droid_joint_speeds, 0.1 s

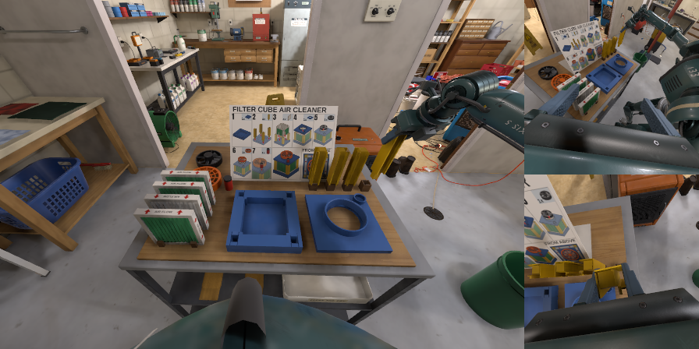R joints 78 67 -66 86 -105 72 16, 583 -438 254, 53 1 -85, 3 -100 0, 36. L joints -6 76 59 112 -42 96 -26, 298 340 464, 33 -79 -52, -92 -40 2, 110. Torso joints 413. Base. Head -4 41. Camera 114 -6 549, 75 -5 -66, -7 -100 0

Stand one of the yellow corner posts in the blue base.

[-0.10, 0.31, 0.08, 0.83, 0.25, 0.00, -0.06, 0.73, 0.00, 0.00, -0.01, -0.01, 0.00, -0.01, -0.01, 0.00, 0.000, 0.000, 0.000, 0.00, 0.00, 0.00]
